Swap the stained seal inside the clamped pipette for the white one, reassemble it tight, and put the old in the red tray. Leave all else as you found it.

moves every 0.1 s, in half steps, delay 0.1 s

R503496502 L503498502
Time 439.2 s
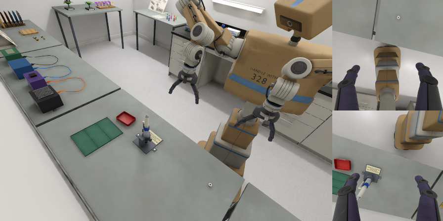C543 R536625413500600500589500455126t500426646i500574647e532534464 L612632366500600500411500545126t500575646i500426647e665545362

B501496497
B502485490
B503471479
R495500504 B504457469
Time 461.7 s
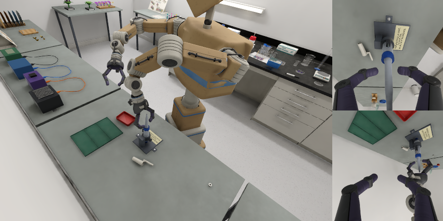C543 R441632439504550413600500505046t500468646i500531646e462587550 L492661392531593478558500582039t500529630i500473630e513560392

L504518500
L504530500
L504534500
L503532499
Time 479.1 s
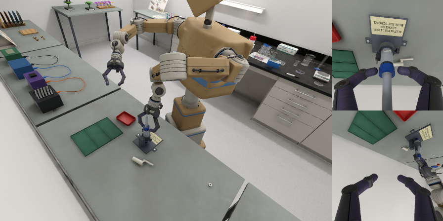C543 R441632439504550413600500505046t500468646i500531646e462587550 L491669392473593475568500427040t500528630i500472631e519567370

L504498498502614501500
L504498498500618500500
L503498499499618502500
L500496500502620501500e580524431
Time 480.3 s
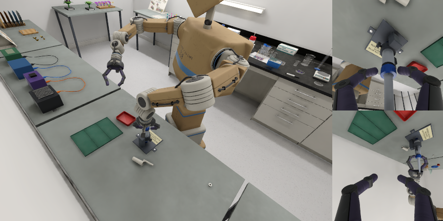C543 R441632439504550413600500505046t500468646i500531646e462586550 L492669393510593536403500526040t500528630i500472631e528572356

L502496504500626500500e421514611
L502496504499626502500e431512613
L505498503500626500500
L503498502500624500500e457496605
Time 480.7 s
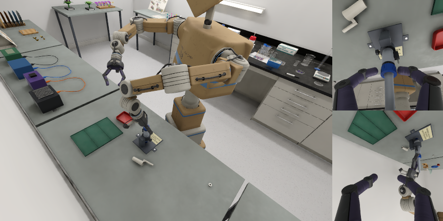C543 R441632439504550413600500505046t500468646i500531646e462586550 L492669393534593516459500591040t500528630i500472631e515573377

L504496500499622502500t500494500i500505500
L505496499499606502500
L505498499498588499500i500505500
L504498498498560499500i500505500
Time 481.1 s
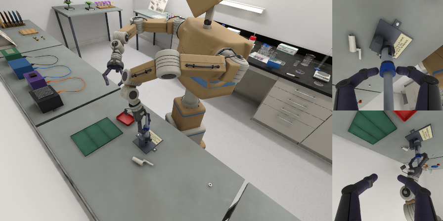C543 R441632439504550413600500505046t500468646i500531646e462586550 L492669393535593486537500593031t500524630i500476631e511568391

L504498498500536500500t500499498i500507497
L503498499502518501500t500490494i500520489
Lt500481488i500530479
hold
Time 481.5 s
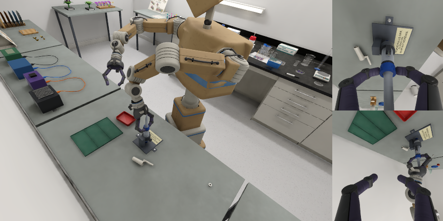C543 R441632439504550413600500505046t500468646i500531646e462586550 L492669392531593478558500581026t500522629i500480630e511567393

L504496500t500480490i500529482
Lt500483491i500527484
L504496500500498500500t500485493i500524487
L503498499500490500500t500487494i500521489
L503498499500476500500t500489495i500519491
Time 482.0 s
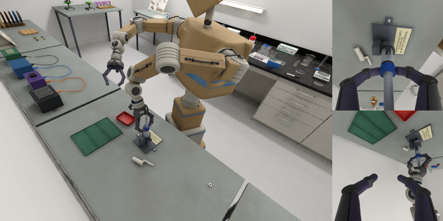C543 R441632439504550413600500505046t500468646i500531646e462586550 L492669392531593479557500582025t500521629i500480630e511567393

L503498499500454500500t500491496i500516492
L503498499500432500500i500515493
L503498499500406500500t500492496i500514493
L505498499499386502500i500513494
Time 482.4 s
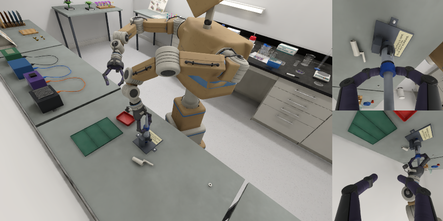C543 R441632439504550413600500505046t500468646i500531646e462586550 L492669393537593492523500597026t500522630i500480630e512571387

L504498498500378500500t500493496
L504498498500376500500t500493497
L504498498500376500500
L504498498500372500500
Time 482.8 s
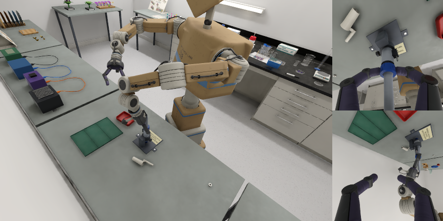C543 R441632439504550413600500505046t500468646i500531646e462586550 L492669394530593522442500581026t500522630i500480630e521577366

L504498498500374500500t500492496
L504498498500372500500
L504498498500372500500
L505498496502372501500
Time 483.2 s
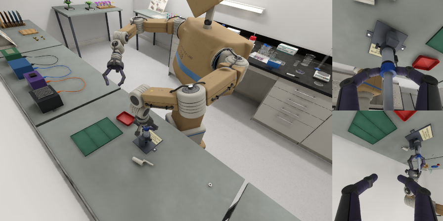C543 R441632439504550413600500505046t500468646i500531646e462586550 L491669394502593537400500506026t500522630i500480630e539585347

L505498496502372501500
L505498496500372500500
L505498496500374500500
L505498496500376500500e480512514
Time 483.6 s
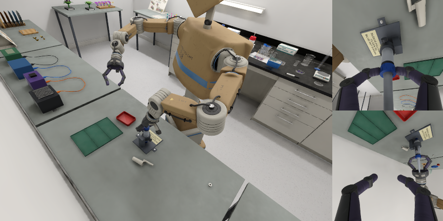C543 R441632439504550413600500505046t500468646i500531646e462586550 L490669394472593524434500425026t500522629i500480631e548591342

L506498497500380500500
L505498499500386500500e421492551
L506498501500390500500e400464571
L506498501500392500500t500493497i500515493e391432594
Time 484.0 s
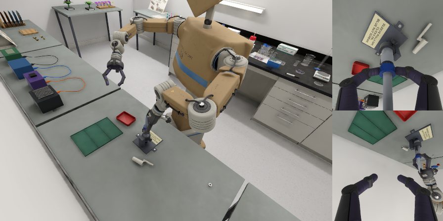C543 R441632439504550413600500505046t500468646i500531646e462586550 L490669393463593497511501401026t500521629i500479631e534589351

L506498501498390499500e395416615
Re499500495 L507498500497384498500e410414626
L505498499497384498500t500496498i500509496e431426624
L505496499498400499500t500499500i500501500e459454594
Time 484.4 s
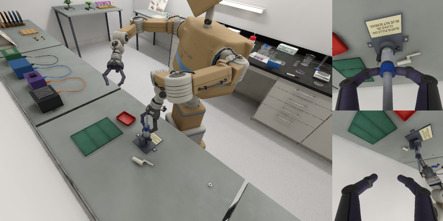C543 R441632439504550413600500505046t500468646i500531646e462586550 L491669392477593471579501438026t500521629i500479631e516572374

L505496499498424499500t500502500i500498500e478474561
L505498499500450500500t500504500i500496500e487488541
L503498499500472500500t500505500i500496499
L503494499499488502500i500497500
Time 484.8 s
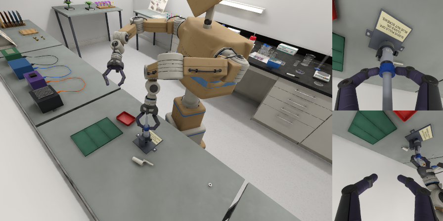C543 R441632439504550413600500505046t500468646i500531646e462586550 L491669392494593463598500483032t500524629i500476631e513568383

L503486499
L503472499i500499500
L503464499
L503464502e505468503
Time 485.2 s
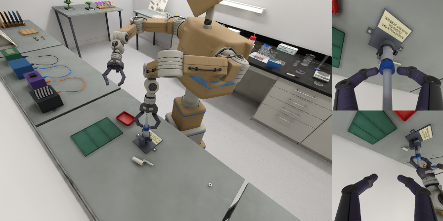C543 R441632439504550413600500505046t500468646i500531646e462586550 L491665392494593463599500485037t500527629i500473631e514565383

L503472502t500494501i500505500e503474506
L502482501e502484504
L503492499i500505500e501496498
Li500505500
